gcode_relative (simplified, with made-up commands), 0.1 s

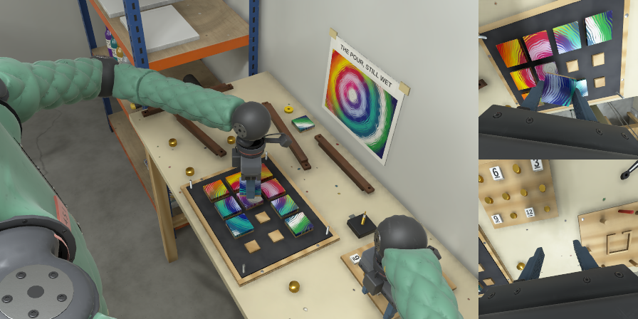R 652 -289 113, 0 0 -100, -6 -100 0, 57. L 605 126 108, -1 0 -100, -52 -85 1, 53. Base. Camera 144 -590 1029, 37 61 -70, 85 -52 -1

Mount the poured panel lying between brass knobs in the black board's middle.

T1 G91 G1 X0.1 Y-0.5 Z-0.2
T2 G91 G1 X3.1 Y-11.9 Z-8.8 A0.1 B-0.2 C7.0 S43.4
